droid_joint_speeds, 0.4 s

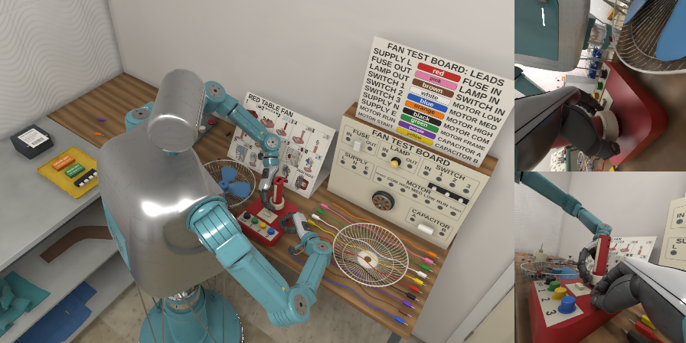R joints 26 42 -47 87 130 -47 -63, 394 -92 53, -22 72 -66, 57 65 51, 0, tips 15 41 124, 22 50 125, 4 49 124. L joints 90 20 -121 78 -27 48 30, 430 1 66, 23 -52 -82, 92 39 0, 64, tips 15 -7 124, 22 -86 126, 4 -86 125. Torso joints 350. Base. Camera -235 -810 1281, 41 57 -71, 83 -56 2

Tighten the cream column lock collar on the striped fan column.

[0.00, 0.00, 0.00, 0.00, 0.00, 0.00, 0.00, 1.00, 0.000, 0.000, 0.000, 0.000, 0.000, 0.000, 0.000, 0.000, 0.000, 0.31, 0.12, -0.47, 0.97, 0.12, -1.86, 0.95, 0.33, 0.000, 0.000, 0.000, 0.000, 0.000, 0.000, 0.000, 0.000, 0.000, 0.000, 0.000, 0.000, 0.000]
